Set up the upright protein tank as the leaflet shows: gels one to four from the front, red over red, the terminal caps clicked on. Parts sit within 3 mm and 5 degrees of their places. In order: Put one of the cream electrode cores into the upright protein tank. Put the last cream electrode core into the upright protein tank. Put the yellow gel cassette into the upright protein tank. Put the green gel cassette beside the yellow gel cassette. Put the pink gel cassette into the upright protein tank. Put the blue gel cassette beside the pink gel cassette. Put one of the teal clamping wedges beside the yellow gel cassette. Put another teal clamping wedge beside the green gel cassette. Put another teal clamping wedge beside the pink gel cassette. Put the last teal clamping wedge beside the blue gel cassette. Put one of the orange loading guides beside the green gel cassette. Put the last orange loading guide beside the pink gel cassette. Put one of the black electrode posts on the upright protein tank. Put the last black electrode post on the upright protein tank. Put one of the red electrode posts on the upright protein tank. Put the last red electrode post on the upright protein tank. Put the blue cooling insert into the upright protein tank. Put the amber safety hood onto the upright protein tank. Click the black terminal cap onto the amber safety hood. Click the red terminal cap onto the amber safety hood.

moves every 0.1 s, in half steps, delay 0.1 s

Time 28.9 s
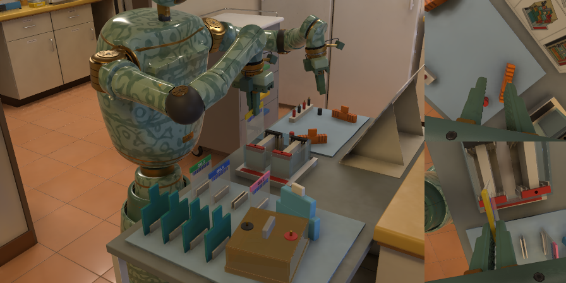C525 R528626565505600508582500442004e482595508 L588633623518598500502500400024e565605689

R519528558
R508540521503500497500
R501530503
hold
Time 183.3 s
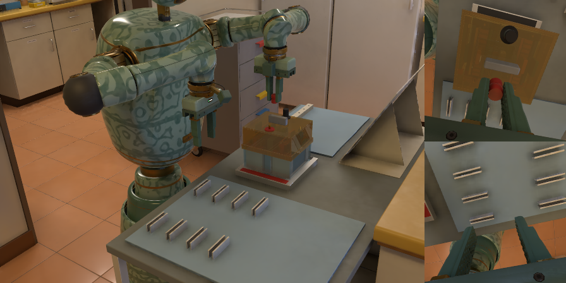C525 R491627520500600499442499419051e429578484 L540619569500600501581500442017e566574635

L489560469
L498552490
L497530501
L499510502
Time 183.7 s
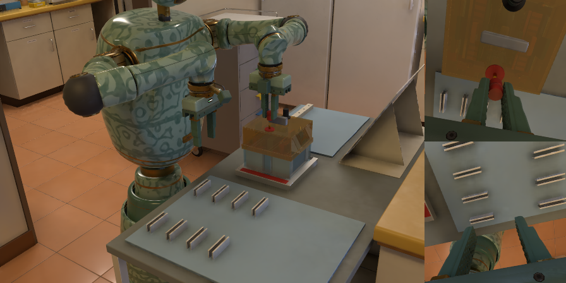C525 R491627520500600499442499419051e429578483 L537630561500600500582500442017e564581627

hold
hold
L499504502
L499508502
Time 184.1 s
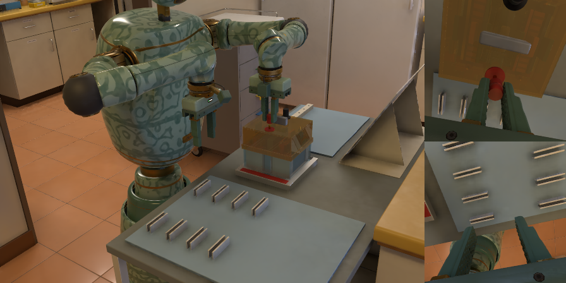C525 R491627520500600499442499419051e429578484 L537631561500600500582500442017e564582627

L499510502
L499508502
L499508502
L498506499
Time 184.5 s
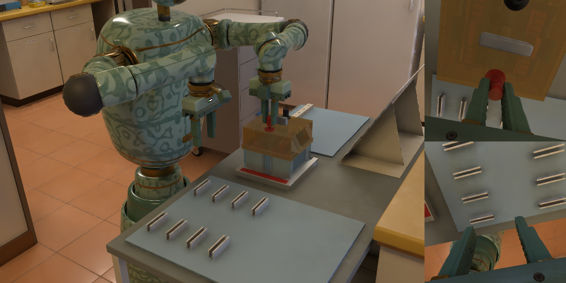C525 R491627520500600499442499419051e429578483 L537633561500600500581500442017e564584627

L498504499
hold
hold
hold
L499506502497500501500
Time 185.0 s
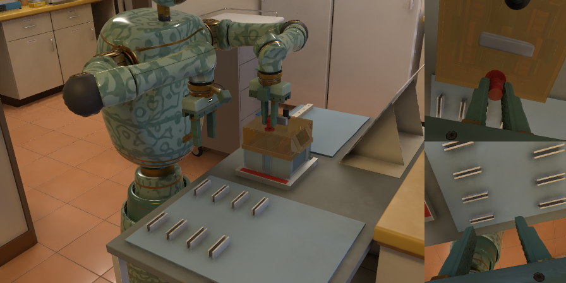C525 R491627520500600499442499419051e429578483 L536634561500600500582500442017e564584627

L499514502
L500516500
L500514500
L500512500
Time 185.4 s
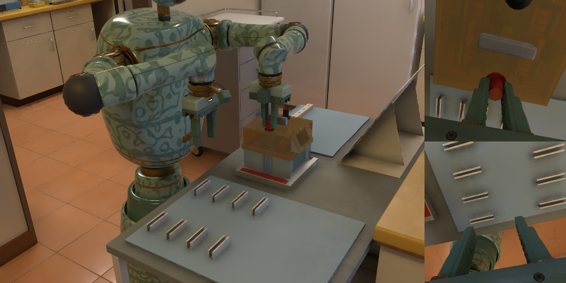C525 R491626521500600499442499419051e429578483 L536636561500600499581499442017e565586628

L500514500
L500508500
L500504500
L500498500
L500494500500500500500
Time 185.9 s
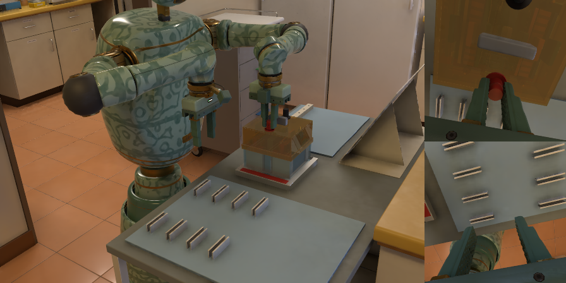C525 R491627520500600499442499419051e429578484 L536636561500600499581500442017e565586627

L500492500
hold
hold
hold
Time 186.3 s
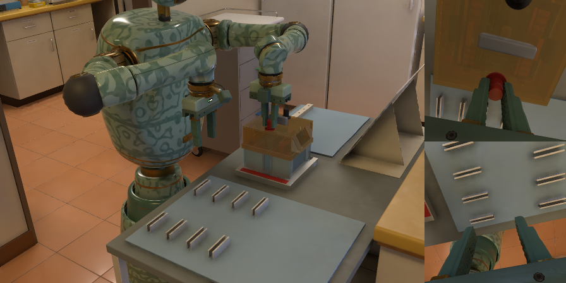C525 R491627520500600499442499419051e429578483 L537635561499600499581500442017e565586628

L497500501
L499504502500500500511
L499504502e499510497
L499498502
L500476500
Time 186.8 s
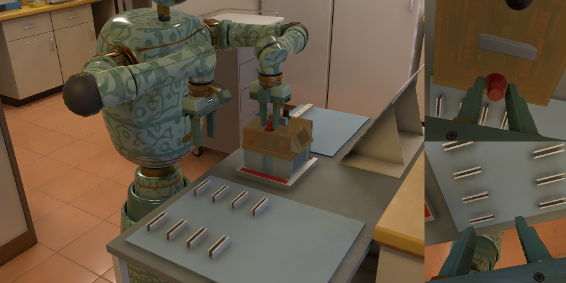C525 R491627520500600499442499419051e429578484 L537636561499600499581500442028e565587628

L500454504
L508442523
L522444546501500498505
L536466574
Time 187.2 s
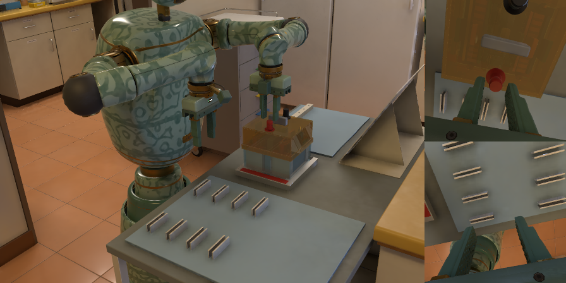C525 R491627520500600499442499419051e429578484 L537628563500600499582500442028e565581630

L544490595502500501506
L550502606e526516607
L551504609502500501503
L549506608
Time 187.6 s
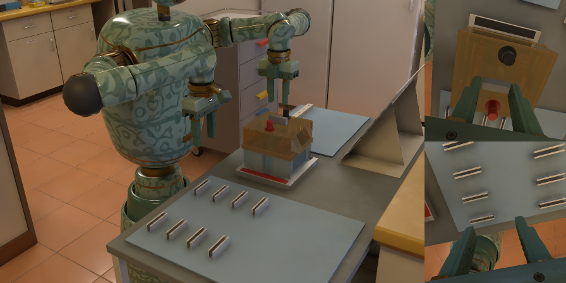C525 R491627520500600499442499419051e429578484 L546624581500600499581499442036e570579649

L549504608503500499504
L549504608
L549504608502500501503
L549504608
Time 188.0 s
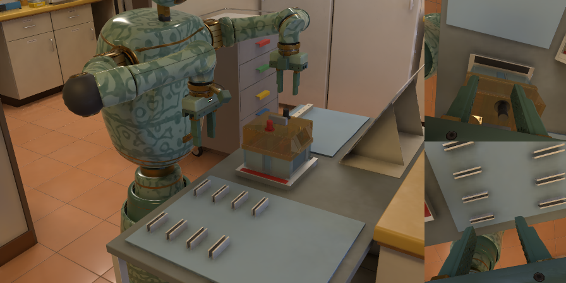C525 R491627520500600499442499419051e429578483 L557625603500600499582499442043e570582673

L549504608503500499503
L549506608
L547506605
L537504586
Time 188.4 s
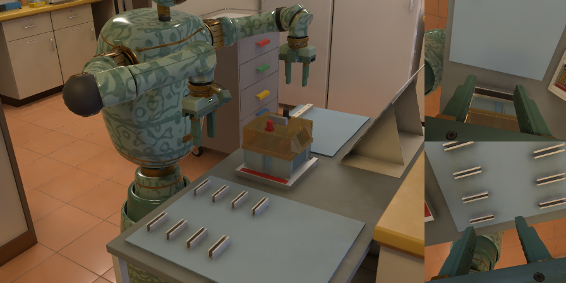C525 R491627520500600499442499419051e429578483 L569626628500600499582499442049e560586701

L528502562
L514500534
L503500512
hold
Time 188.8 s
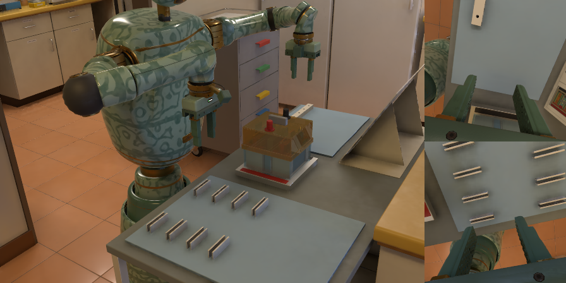C525 R491627520500600499442499419051e429578483 L573626639500600499582499442049e556587707

hold
hold
hold
hold
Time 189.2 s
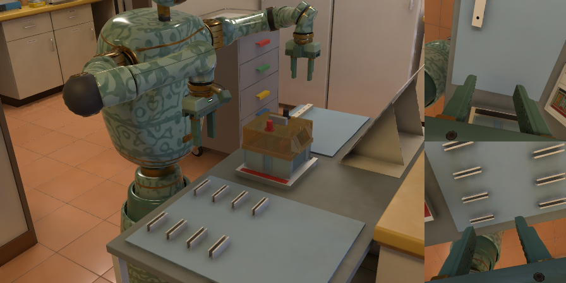C525 R491627520500600499442499419051e429578483 L573626639501600500582499442049e556587707

hold
hold
hold
